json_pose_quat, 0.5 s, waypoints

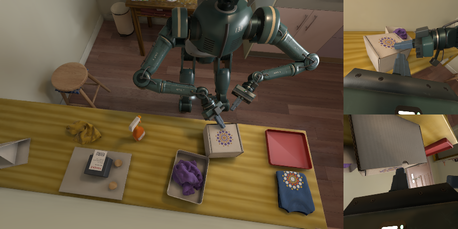R 484 12 135, 67 55 -50, -64 77 0, 0. L 399 68 168, 73 -63 -26, -65 -76 0, 0. Base. Camera 817 -256 979, -43 0 -90, 1 100 0
{"right": {"position": [0.484, 0.012, 0.135], "rotation": [0.470, -0.296, 0.814, 0.169], "gripper": 0.000}, "left": {"position": [0.399, 0.068, 0.168], "rotation": [0.210, 0.746, -0.274, 0.569], "gripper": 0.000}, "base": [0.000, 0.000, 0.000]}

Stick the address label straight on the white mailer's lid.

{"right": {"position": [0.492, -0.003, 0.184], "rotation": [0.471, -0.178, 0.848, 0.166], "gripper": 0.003}, "left": {"position": [0.409, 0.072, 0.176], "rotation": [0.215, 0.757, -0.294, 0.542], "gripper": 0.004}}
